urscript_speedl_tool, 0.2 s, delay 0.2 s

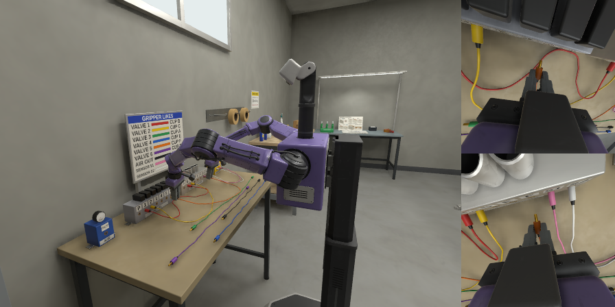R -147 462 1393, -23 97 12, 45 0 89, 12. L -290 459 1078, -10 96 24, 36 -19 91, 12. Base. Camera 521, 0 22 98, 100 2 0

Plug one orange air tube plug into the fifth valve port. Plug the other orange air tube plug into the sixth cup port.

speedl(in_tool([0.002, -0.001, 0.002, 0.00, 0.00, 0.00]), a=5) # right
rq_move(254) # right
speedl(in_tool([0.003, 0.000, 0.002, -0.01, -0.01, 0.01]), a=5) # left
rq_move(255) # left
set_base([0.000, 0.000, 0.00])
